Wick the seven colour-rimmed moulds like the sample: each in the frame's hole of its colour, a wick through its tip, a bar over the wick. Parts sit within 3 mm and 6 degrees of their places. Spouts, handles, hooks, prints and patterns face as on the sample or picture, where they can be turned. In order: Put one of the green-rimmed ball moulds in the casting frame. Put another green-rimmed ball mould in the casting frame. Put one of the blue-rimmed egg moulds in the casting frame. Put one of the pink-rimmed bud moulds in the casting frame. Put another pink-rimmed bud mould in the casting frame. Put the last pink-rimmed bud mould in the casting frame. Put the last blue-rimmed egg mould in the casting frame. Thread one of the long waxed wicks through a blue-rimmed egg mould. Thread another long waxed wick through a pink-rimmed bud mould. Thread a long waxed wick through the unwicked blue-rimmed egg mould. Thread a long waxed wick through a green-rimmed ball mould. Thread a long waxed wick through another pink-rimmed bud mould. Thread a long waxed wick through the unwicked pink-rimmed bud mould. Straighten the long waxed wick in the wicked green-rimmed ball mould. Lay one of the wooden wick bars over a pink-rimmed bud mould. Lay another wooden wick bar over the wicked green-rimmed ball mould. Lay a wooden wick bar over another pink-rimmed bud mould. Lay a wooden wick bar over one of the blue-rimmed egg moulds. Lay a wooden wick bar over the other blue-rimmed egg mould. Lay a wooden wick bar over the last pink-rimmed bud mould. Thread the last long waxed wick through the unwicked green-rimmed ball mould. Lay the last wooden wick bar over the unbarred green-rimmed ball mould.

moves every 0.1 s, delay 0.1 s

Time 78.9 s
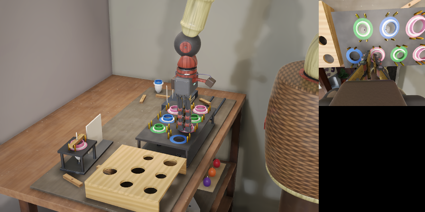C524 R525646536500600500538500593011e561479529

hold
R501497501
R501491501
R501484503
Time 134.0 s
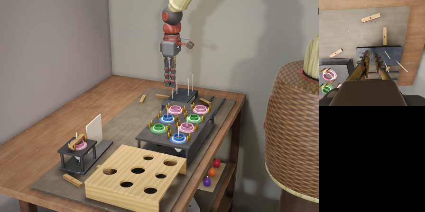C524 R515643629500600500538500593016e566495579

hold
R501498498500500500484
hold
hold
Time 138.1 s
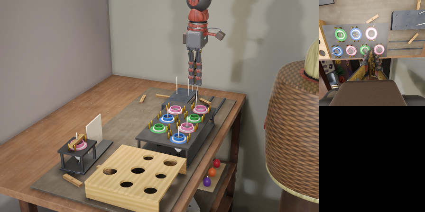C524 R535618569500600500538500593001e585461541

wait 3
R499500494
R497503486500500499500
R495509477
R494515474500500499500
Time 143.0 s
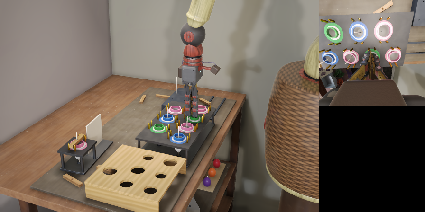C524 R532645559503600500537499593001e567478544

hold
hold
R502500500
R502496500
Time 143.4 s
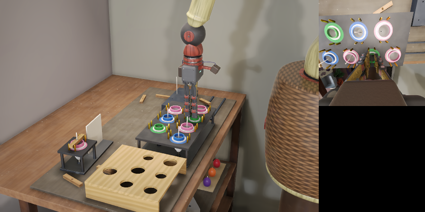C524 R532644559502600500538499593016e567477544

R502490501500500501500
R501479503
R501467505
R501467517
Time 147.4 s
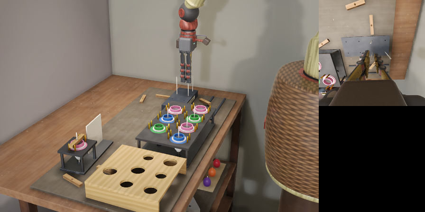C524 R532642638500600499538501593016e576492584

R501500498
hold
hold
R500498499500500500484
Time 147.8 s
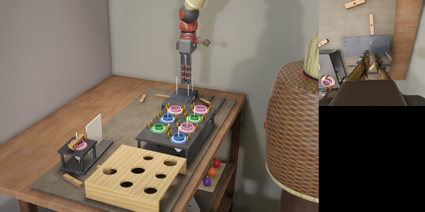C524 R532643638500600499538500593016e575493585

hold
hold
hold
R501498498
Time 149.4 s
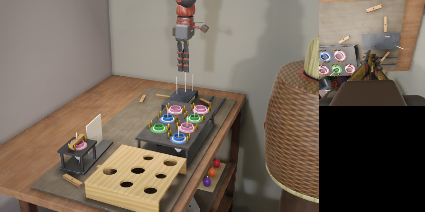C524 R526623616500600501538499593001e578476569

R487484447
R488485448
R489488454
R491492461
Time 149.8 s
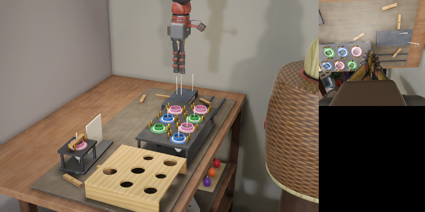C524 R521617595500600501538499593001e577468556

R494500474
R497505486
R499505495
hold
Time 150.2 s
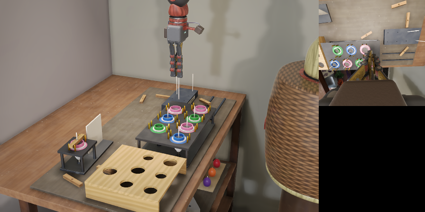C524 R519618585500600500538500593001e576467550

hold
hold
hold
hold
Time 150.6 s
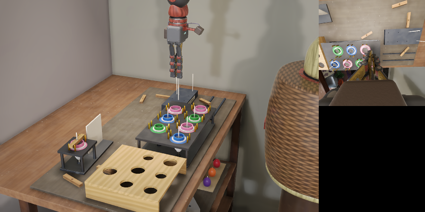C524 R519618586500600500538500593001e576467550

R501499500
R501499501
hold
hold
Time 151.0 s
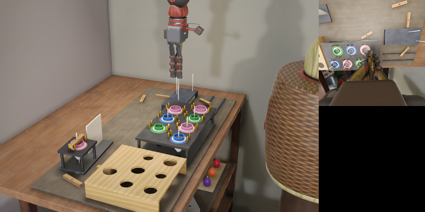C524 R519618586500600500538500593001e576467550

hold
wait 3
R499501493
R496504485
R494511477501500500500
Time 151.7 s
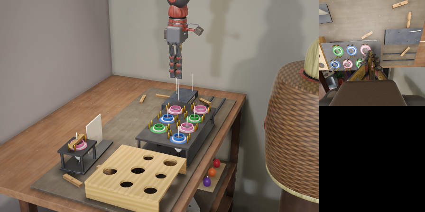C524 R518619584500600500538500593001e576467550

R493518475501500501500
R496528482
R499532493
R501529500
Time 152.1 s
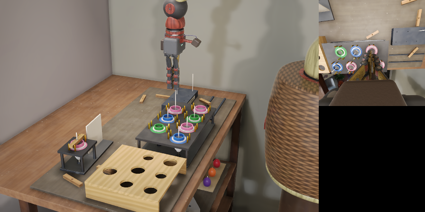C524 R516628576500600501538499593001e571471547

R502521502
R502516501
R502515500
R502515499
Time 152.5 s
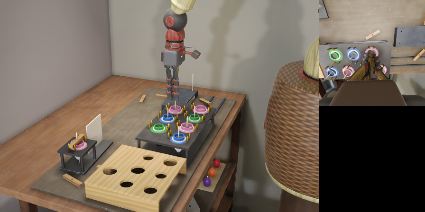C524 R516637577499600500538500593001e566477550

R501514500
R501509500
hold
R502502499
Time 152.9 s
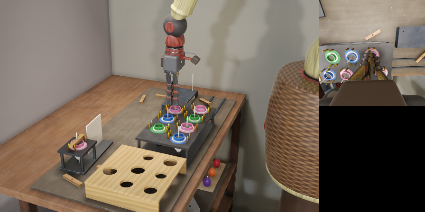C524 R516641576499600500538500593001e564481552

hold
R501499500
hold
hold
hold
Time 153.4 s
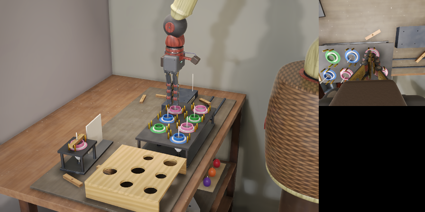C524 R516641576499600500538500593001e564481552

hold
hold
R501498500
hold
R501498500500500500510
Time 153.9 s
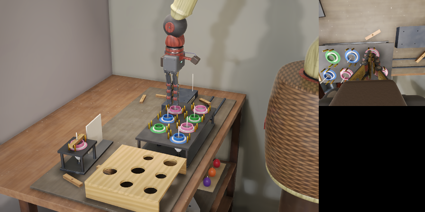C524 R516641576499600501538500593001e564481552

hold
hold
hold
hold
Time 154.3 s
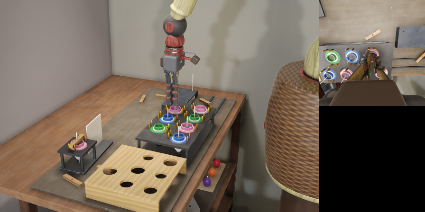C524 R516641576499600500538500593011e564481551

hold
hold
R502496500
R502491500
R502482503
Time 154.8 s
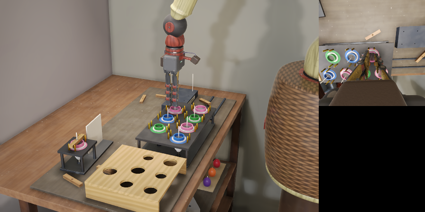C524 R516641576499600500538500593016e564481551

R503472508
R503473522
R502483539
R502494550
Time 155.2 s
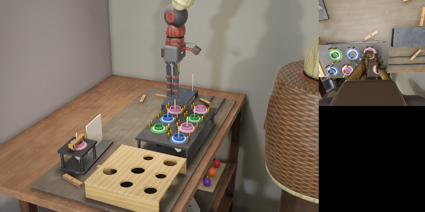C524 R516632580499600501538500593016e569475551

R502499555
R502499555
R504498554
R504497553
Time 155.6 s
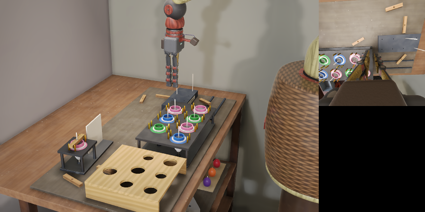C524 R516631602499600500538500593016e569479562

R504497553
R503499552500500500500
R502499552
R502500547
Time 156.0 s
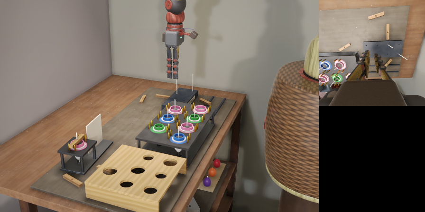C524 R517631624499600499538501593016e571485574

R502502540
R502505527
R501508514
R501506504
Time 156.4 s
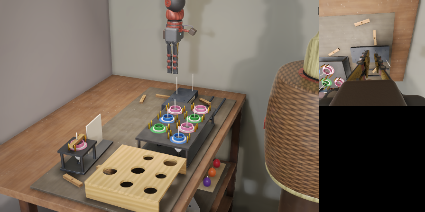C524 R517633641500600499538501593016e571492583

R501502500
R501499499
hold
hold
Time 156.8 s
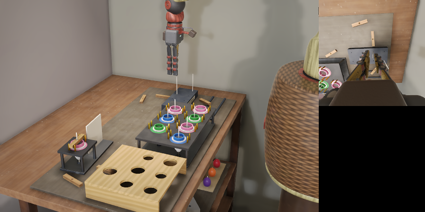C524 R518635643500600499538501593016e571494584

hold
hold
R500498497
hold
hold
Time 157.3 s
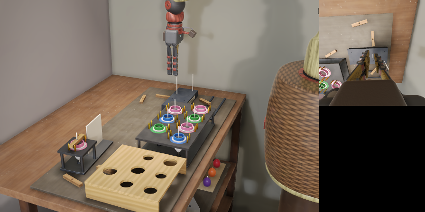C524 R517635642500600500538501593016e571494584

hold
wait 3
R503501499
R506506498
R508512498
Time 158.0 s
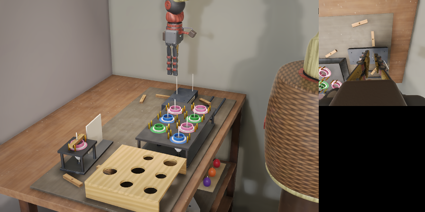C524 R518635642499600500538501593016e571494584

R506516498
R503514499
R501510499
R500504499
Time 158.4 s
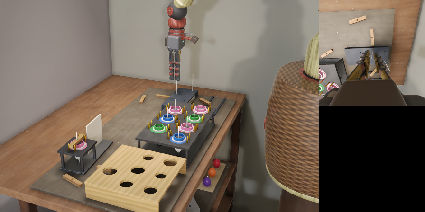C524 R520641642500600499538501593016e570498586

R501501498
hold
hold
hold
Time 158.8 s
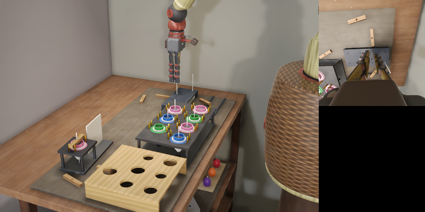C524 R520643642500600500538501593016e570499586

R500498498500500500484
hold
hold
R501498499
hold
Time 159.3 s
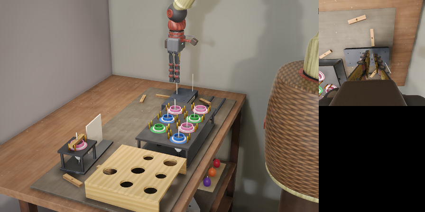C524 R520643642500600499538501593011e570499586

hold
hold
hold
R501497498
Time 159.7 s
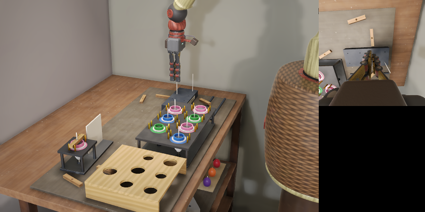C524 R520643643500600500538500593001e570499586

R501490498
R501481497
R502469493
R505461487
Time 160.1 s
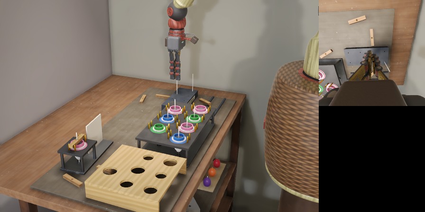C524 R520640642500600500538500593001e571496585

R511462472
R517470457
R521480447500500499500
R521483446
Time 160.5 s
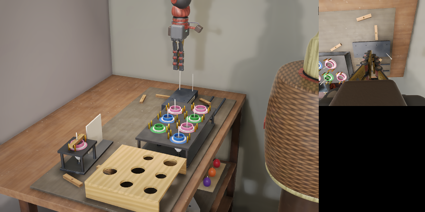C524 R524627632499600500538500593001e576483577

R521485445
R522485446
R522485445
R522485446
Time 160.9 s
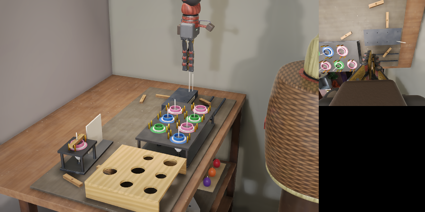C524 R532621611499600501538499593001e582470563

R519488450
R516492458
R511500471
R507506484
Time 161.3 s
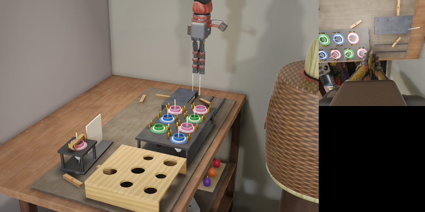C524 R540616591500600501538499593001e588462551

R503506494
hold
hold
hold
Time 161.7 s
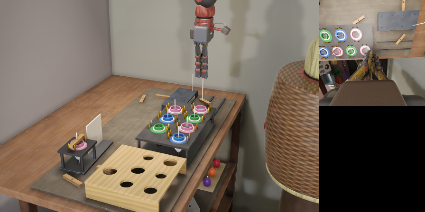C524 R542618587500600500538500593001e588462550

hold
hold
hold
R501499500
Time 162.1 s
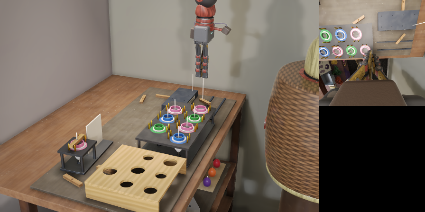C524 R542618587500600500538500593001e589462550

hold
hold
R502498500
hold
hold
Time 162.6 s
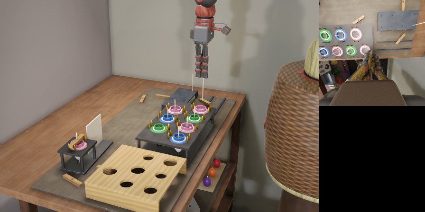C524 R542618587500600500538500593001e589462550

hold
R498501492
R496504484
R494511477500500499500
R493518475
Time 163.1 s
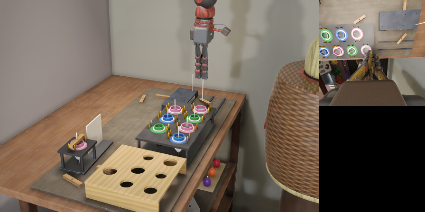C524 R541619584500600500538500593001e588462549

R496528482
R499532493
R501528500
R502522501
